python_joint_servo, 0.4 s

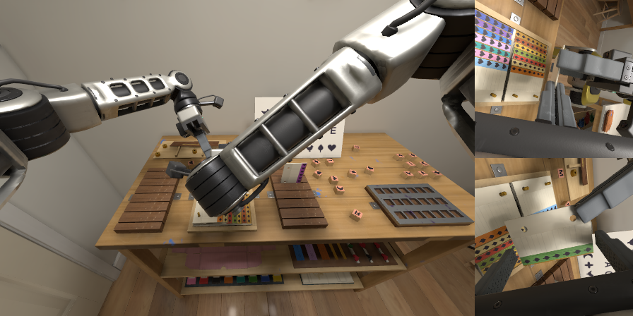R joints 118 2 -116 122 -120 80 38, 407 15 133, 73 -1 -68, 68 0 73, 110. L joints 95 19 -100 58 144 -101 -40, 445 56 163, -63 -40 -67, -73 1 68, 1. Torso joints 408. Base. Head -2 40. Camera 125 -3 430, 76 -3 -65, -3 -100 0
right.servo_j([2.068, 0.033, -2.029, 2.137, -2.093, 1.388, 0.661])
right.gripper.move(0.110)
left.servo_j([1.652, 0.334, -1.740, 1.008, 2.512, -1.766, -0.700])
left.gripper.move(0.001)
torso.move(0.408)
base.move(0.000, 0.000, 0.000)
head.move(-0.034, 0.706)

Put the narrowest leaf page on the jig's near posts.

right.servo_j([2.068, 0.037, -2.026, 2.134, -2.086, 1.384, 0.653])
right.gripper.move(0.094)
left.servo_j([1.652, 0.331, -1.740, 1.007, 2.512, -1.766, -0.699])
left.gripper.move(0.020)
